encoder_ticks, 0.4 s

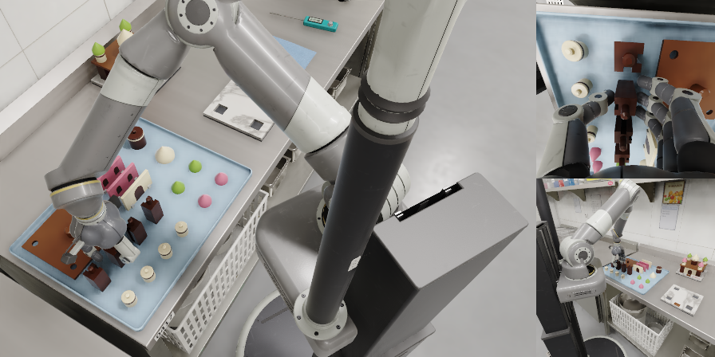R joints -23 50 44 108 -65 51 52, 339 439 57, 0 0 -100, 85 53 0, 34, tips 0 -30 176, 30 27 178, 0 27 178, -30 27 178. Torso joints 890. Base. Camera -227 360 1031, 49 -28 -83, -49 -87 1
1789,2620,2553,3281,1310,2628,2636,34,0,-30,176,30,27,178,0,27,178,-30,27,178,890,0,0,2048

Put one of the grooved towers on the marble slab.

1789,2620,2553,3281,1309,2628,2636,25,0,-26,176,30,23,178,0,23,178,-30,23,178,890,0,0,2048
